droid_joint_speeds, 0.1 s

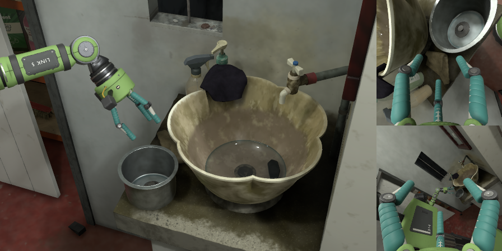R joints 48 35 1 112 -60 82 -4, 409 -119 617, 3 100 -7, 94 -5 -32, 102. L joints -45 16 60 106 -101 67 -91, 204 518 129, 64 -8 -76, -49 -80 -33, 76. Torso joints 926. Camera 643 -263 912, -29 69 -67, 93 35 -4

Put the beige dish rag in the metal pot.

[-0.01, 0.01, 0.02, 0.00, 0.01, 0.01, 0.00, 0.00, 0.12, 0.03, 0.05, -0.35, 0.18, -0.08, -0.23, 0.26, 0.000]
